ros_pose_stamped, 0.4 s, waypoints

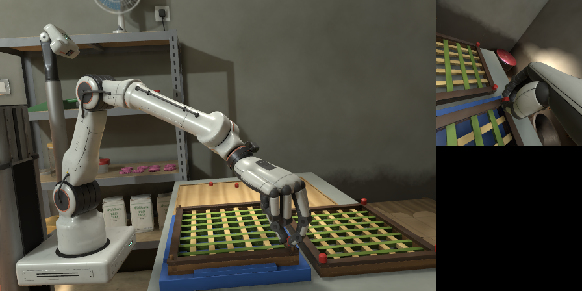R 698 -331 855, 14 -11 -98, 77 -61 18, 8, tips 21 51 176, 33 81 178, 9 79 178, -14 61 80, -31 59 72. Base. Camera 593 -1077 1171, -6 99 -14, 100 5 -6
pose: {position: {x: 0.6984, y: -0.3309, z: 0.8548}, orientation: {x: 0.896, y: 0.434, z: 0.040, w: 0.082}}
gripper: {position: 0.0078}
thumb: {thumb_x: 0.0214, thumb_y: 0.0506, thumb_z: 0.1762}
index: {index_x: 0.0333, index_y: 0.0805, index_z: 0.1775}
middle: {middle_x: 0.0088, middle_y: 0.0788, middle_z: 0.1779}
ring: {ring_x: -0.0140, ring_y: 0.0613, ring_z: 0.0795}
little: {little_x: -0.0311, little_y: 0.0594, little_z: 0.0722}
base: {forward: 0.0000, left: 0.0000, turn_left: 0.000}

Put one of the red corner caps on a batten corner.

pose: {position: {x: 0.7009, y: -0.3327, z: 0.8527}, orientation: {x: 0.899, y: 0.429, z: 0.037, w: 0.078}}
gripper: {position: 0.0000}
thumb: {thumb_x: 0.0210, thumb_y: 0.0619, thumb_z: 0.1730}
index: {index_x: 0.0322, index_y: 0.0759, index_z: 0.1765}
middle: {middle_x: 0.0084, middle_y: 0.0738, middle_z: 0.1758}
ring: {ring_x: -0.0141, ring_y: 0.0617, ring_z: 0.0793}
little: {little_x: -0.0304, little_y: 0.0589, little_z: 0.0729}
base: {forward: -0.0002, left: -0.0005, turn_left: 0.000}
